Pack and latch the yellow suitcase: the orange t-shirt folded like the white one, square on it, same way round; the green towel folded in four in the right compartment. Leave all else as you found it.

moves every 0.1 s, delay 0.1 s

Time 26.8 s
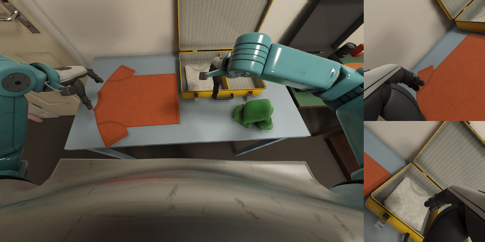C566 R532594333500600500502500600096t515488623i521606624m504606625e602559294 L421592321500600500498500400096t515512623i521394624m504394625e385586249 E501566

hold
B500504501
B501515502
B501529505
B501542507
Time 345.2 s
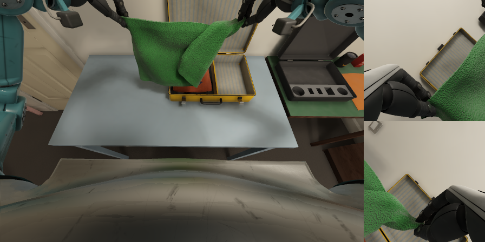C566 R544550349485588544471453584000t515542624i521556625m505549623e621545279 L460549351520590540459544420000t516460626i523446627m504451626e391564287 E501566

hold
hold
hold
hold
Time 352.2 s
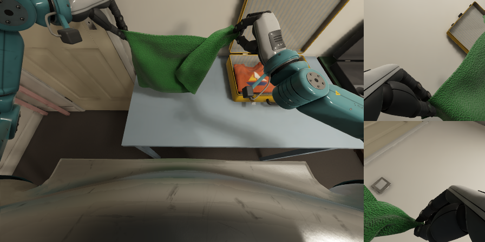C566 R542556345470546584486411544000t515542624i521556625m505549623e625567261 L458556347519592536457540419000t516460626i523446627m504451626e387566282 E501566

R498509496517500505500 L497507496
R498508495517500506500 L497506496499500500500
R499509496516500506500 L498506496498500501500
R498509496516500506500 L498506497
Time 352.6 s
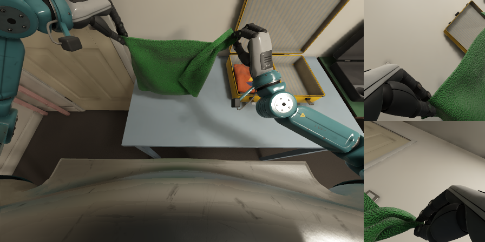C566 R541560343467520592494402519000t515542624i521556625m505549623e618582253 L457559345518592534456538419000t516460626i523446627m504451626e386566279 E501566

R498509496517500506500 L497507496499501501500
R497509496517500506500 L497507496
R497508496517499505500 L497506496499501500500
R497508496516499505500 L498506497498501500500
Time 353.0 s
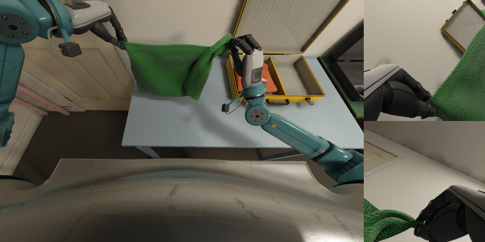C566 R540563341466495594503400495000t515542624i521556625m505549623e612588253 L456562343517593532455537419000t516460626i523446627m504451626e384567277 E501566

R497508496515500505500 L498505497
R498507497513500505500 L498505497499500501500
R498505498510500504500 L498504498
R499503499507500502500 L499503498
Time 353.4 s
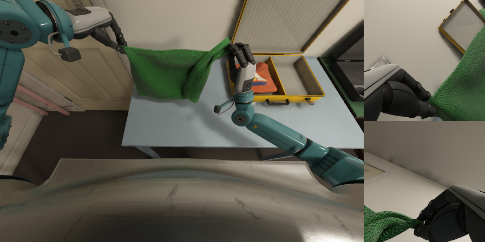C566 R539565340467475591509403477000t515542624i521556625m505549623e607591256 L455564342517594530454535418000t516460626i523446627m504451626e383567275 E501566

R500501500503500501500
R500500500
hold
hold
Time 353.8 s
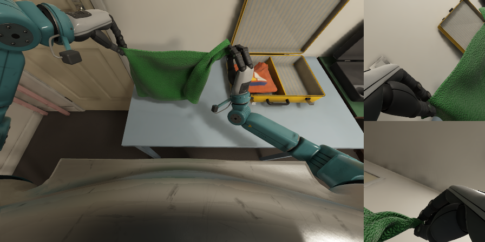C566 R539565339467469589511405471000t515542624i521556625m505549623e605592257 L454565341517594530454535418000t516460626i523446627m504451626e383567275 E501566

hold
hold
hold
L501500500
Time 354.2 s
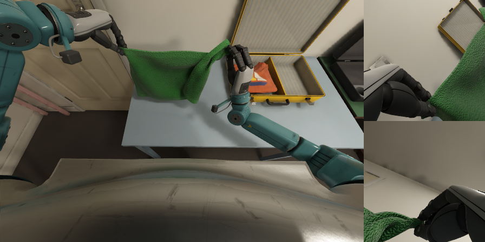C566 R539566339467469589511405471000t515542624i521556625m505549623e605592257 L454565341517594530454535418000t516460626i523446627m504451626e383567275 E501566

hold
hold
hold
hold
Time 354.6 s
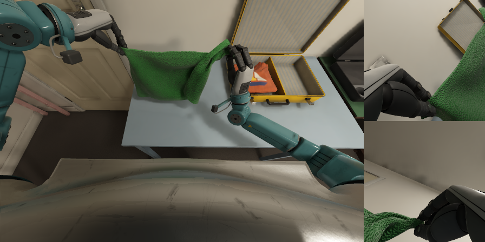C566 R539566339467469589511405471000t515542624i521556625m505549623e605592257 L455565341517594530454535418000t516460626i523446627m504451626e383567275 E501566

hold
hold
hold
hold
hold
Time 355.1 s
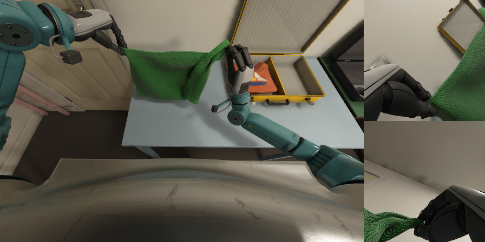C566 R539566339467469589511405471000t515542624i521556625m505549623e605592257 L455565341517594530454535418000t516460626i523446627m504451626e383567275 E501566

hold
R500502500 L501496500
R500503500499500499500 L501492501501501500500
R500506500497500499500 L503487501502501500500
R499507500496500499500 L504483501503501501500
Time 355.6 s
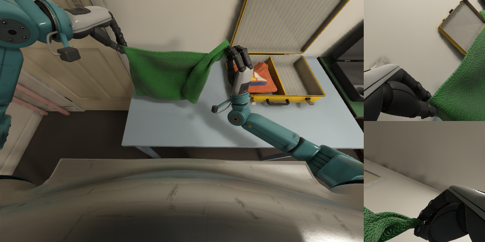C566 R539566340467471590510404472000t515542624i521556625m505549623e605592257 L455563342517594531453535419000t516460626i523446627m504451626e383567276 E501566

R498509499495500498500 L506479500503501501500
R498510499494500498500 L507476501504502501500
R498511500494500498500 L508475501504502500500
R496512500494500498500 L509476501504502500500
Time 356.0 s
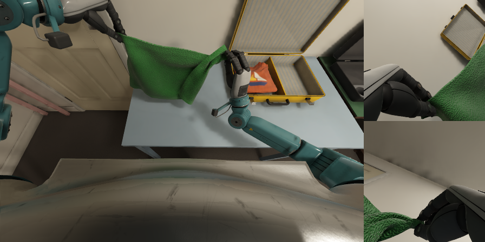C566 R538571339466478592508402480000t515542624i521556625m505549623e606592255 L458553342517592535451539422000t516460626i523446627m504451626e385564281 E501566

R495512500494499497500 L510477500504501501500
R495511500494499497500 L511477500505501501500
R495511500493500498500 L511477500505502501500
R494512500493500498500 L512477500505502501500
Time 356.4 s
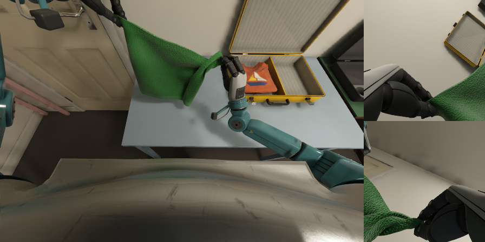C566 R536576340465488593504401488000t515542624i521556625m505549623e607593253 L462544342516590541449543425000t516460626i523446627m504451626e389560287 E501566

R493512500493500497500 L513478499505502501500
R492512501492500497500 L514478499504502501500
R490511501491499496500 L515479499504502502500
R488511501491499496500 L516480500504501503500
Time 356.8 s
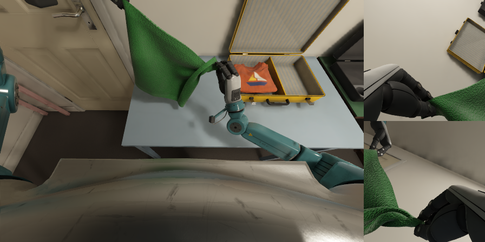C566 R533581340465499594501400500000t515542624i521556625m505549623e606594252 L467534342516587546446547430000t516460626i523446627m504451626e394555294 E501566

R486511501491498496500 L517481499503501504500
R484511501491498496500 L518481499503502503500
R482511501491499496500 L518482499503502503500
R480511502490499496500 L519483499503502503500
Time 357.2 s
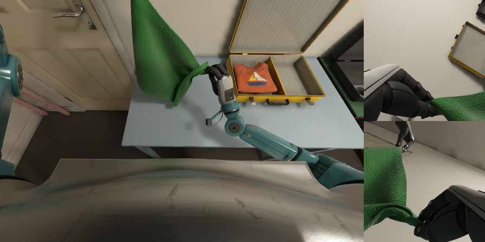C566 R527586340463513592495401512000t515542624i521556625m505549623e604595251 L474526342513586550443547433000t516460626i523446627m504451626e401548301 E501566

R479511502490499496500 L520484498503502503500
R479510502491498497500 L521485498503502503500
R480508501492498497500 L519488498503501503500
R482507501494499497500 L516490499503501503500
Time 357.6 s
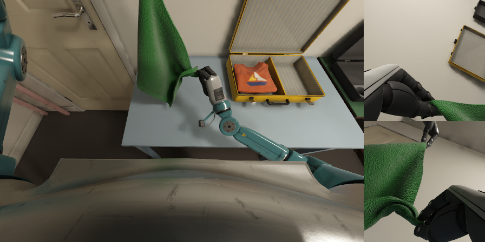C566 R518591341462527589490404525000t515542624i521556625m505549623e599599250 L483520342510584553439547437000t516460626i523446627m504451626e409541306 E501566

R486506501495499498500 L512492499
R490505501496499499500 L509494499501501501500
R495502501498500499500
hold
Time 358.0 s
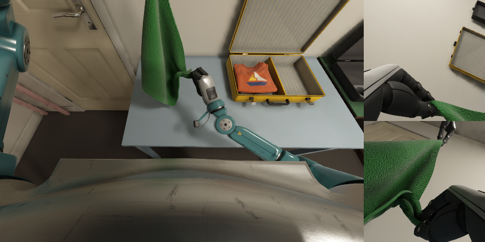C566 R513594341462534586487406531000t515542624i521556625m505549623e594601251 L487517341508583555437547438000t516460626i523446627m504451626e414537308 E501566

hold
hold
hold
Rt501510496i499492497m500501500
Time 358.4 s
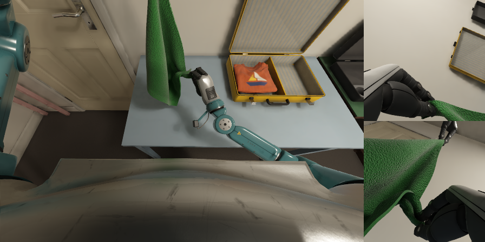C566 R513594342463534586487406531000t515542624i521556625m505549623e593602251 L487517341508583555437547438000t516460626i523446627m504451626e414537308 E501566

Rt501500499i500499499m500508502
Rt500489500i500507500m500515502
Rt501484501i500510500m500513501
Rt500485501i500509500m499515502
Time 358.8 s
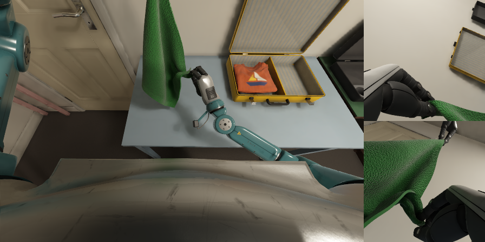C566 R513594342463534586487406531013t515534624i521564626m505560624e594602251 L487517341508583555437547438000t516460626i523446627m504451626e414537308 E501566

Rt500492500i500505499m499512501
Rm500509501
Rm500502500
Ri500499500m500497500
